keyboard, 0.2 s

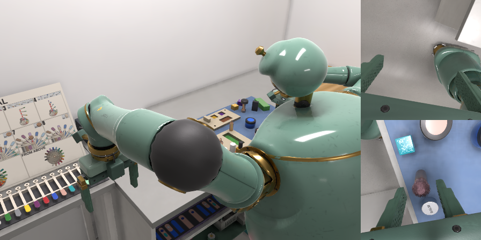R 425 666 1104, 0 100 0, -62 0 79, 47. L -161 528 540, 0 100 0, 75 0 66, 110. Base. Camera 745, 0 52 86, 100 0 0

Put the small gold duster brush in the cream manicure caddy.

R> f22 w1
